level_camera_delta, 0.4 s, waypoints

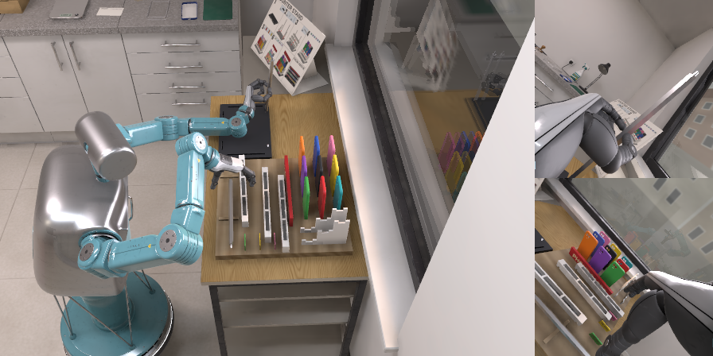R -114 1192 1043, 0 100 0, 98 0 18, 96, tips 15 -12 123, 21 106 124, 4 106 125. L 7 1295 1654, 90 -13 42, 44 27 -86, 1, tips 19 -33 107, 19 -56 107, 6 -41 65. Base. Camera 1466, 0 75 67, 100 0 0

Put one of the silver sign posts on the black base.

R500500500 L490498519483500492499t500494497i502508495m500500500 B500500500
